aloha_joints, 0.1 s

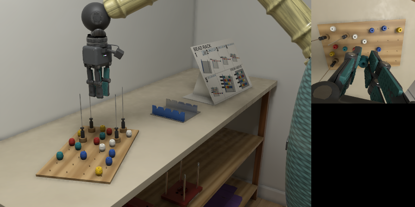R joints 138 0 39 83 -27 -64 43, 774 98 220, 0 1 -100, 0 100 1, 18. Torso joints 558. Base. Camera 97 914 541, 47 -82 -33, -87 -50 1
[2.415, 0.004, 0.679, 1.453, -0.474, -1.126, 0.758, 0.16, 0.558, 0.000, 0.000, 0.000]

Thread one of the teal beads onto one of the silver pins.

[2.430, 0.071, 0.646, 1.480, -0.496, -1.137, 0.710, 0.00, 0.558, 0.000, 0.000, 0.000]
